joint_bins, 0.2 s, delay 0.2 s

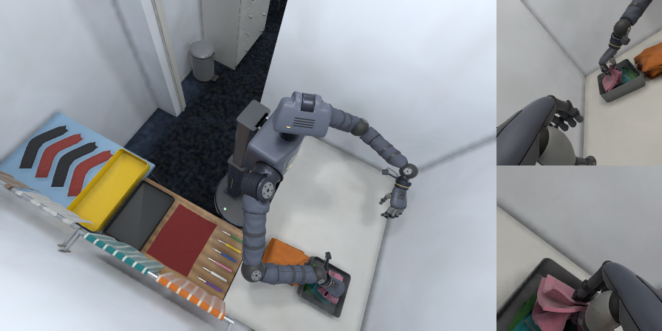R joints 44 50 -64 86 25 -35 49, 646 -287 886, 25 3 -97, 96 11 25, 5, tips 8 29 124, 21 47 125, 4 51 127, -13 49 123, -27 49 110. L joints 62 36 -52 73 100 -62 -48, 642 140 1052, 10 -26 -96, -35 89 -28, 55, tips 15 -12 124, 21 -81 125, 4 -82 125, -13 -82 122, -28 -84 109. Torso joints 781. Base. Camera 96 -499 2085, -12 37 -92, 82 56 12

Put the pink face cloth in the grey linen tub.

127 130 125 130 134 125 125 1 128 128 128 128 128 128 128 128 128 128 128 128 128 128 128 128 128 128 128 128 128 128 145 128 128 128 128 128 128 128 128 128 128 128 128 128 128 128 128 128 128 128
